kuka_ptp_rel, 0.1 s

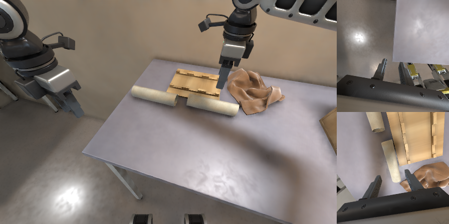R joints 101 37 -92 90 98 -94 -17, 484 -166 142, 1 0 -100, 94 -34 1, 64. L joints 100 64 -88 123 99 -96 32, 360 247 132, 0 0 -100, -45 -89 0, 33. Torso joints 377. Base. Head 0 49. Camera 118 0 397, 66 0 -75, 0 -100 0

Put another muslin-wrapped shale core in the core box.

R: PTP_REL {A1 0.02, A2 0.05, A3 0.01, A4 0.03, A5 0.00, A6 -0.03, A7 -0.02}
L: PTP_REL {A1 -0.01, A2 0.05, A3 0.00, A4 0.01, A5 -0.01, A6 0.01, A7 -0.04}
SET_base({forward 0.0, left 0.0, turn_left 0.23})
